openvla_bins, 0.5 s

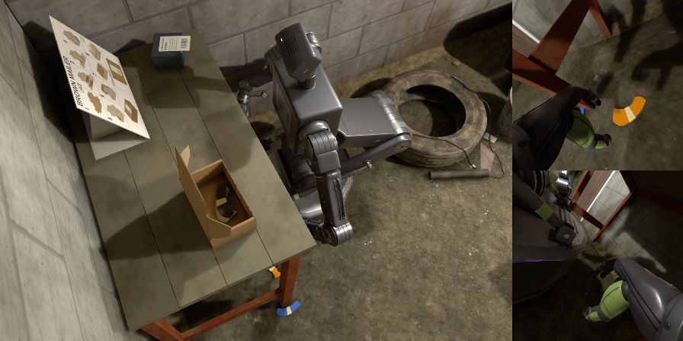R -73 -206 2123, -6 77 64, -20 61 -76, 70, tips 15 4 124, 24 89 125, 6 89 126, -10 40 66, -21 39 59. L 124 410 1906, 3 49 87, 48 -77 42, 61, tips 15 -9 124, 24 -85 125, 6 -86 125, -10 -40 66, -21 -39 60. Base. Camera 1995, -2 -49 -87

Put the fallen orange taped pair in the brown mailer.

128 129 130 128 128 128 185 128 128 128 128 128 128 128 128 128 128 128 128 128 128 128 113 138 151 128 129 130 172 128 129 128 128 127 128 128 128 128 128 128 128 128 128 128 128 128 128
